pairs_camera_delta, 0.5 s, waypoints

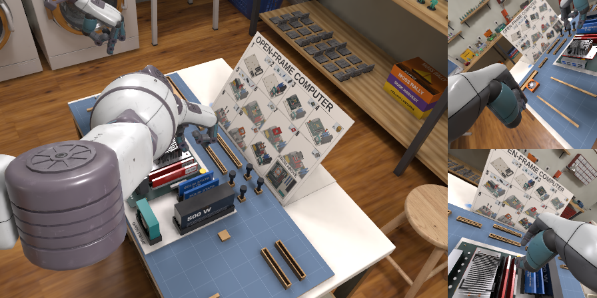R -73 -13 1068, -7 66 75, 95 -18 26, 19, tips 21 30 153, 23 84 155, 9 54 92. L -345 -303 1226, -8 65 75, -99 2 -12, 0, tips 30 -54 100, 26 -60 154, 8 -54 93. Camera 926, 8 -66 -75

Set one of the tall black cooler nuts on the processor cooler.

R: position x=+83 y=+25 z=-21 rotation rx=-1.0 ry=+9.0 rz=+10.3 grip=-1 thumb thumb_x=+0 thumb_y=+3 thumb_z=+1 index index_x=+0 index_y=-1 index_z=+0 middle middle_x=+0 middle_y=+0 middle_z=+0 | L: position x=+0 y=+0 z=+0 rotation rx=-0.1 ry=+0.0 rz=-0.7 thumb thumb_x=+1 thumb_y=+0 thumb_z=+1 index index_x=+0 index_y=+0 index_z=+0 middle middle_x=+0 middle_y=+0 middle_z=+1
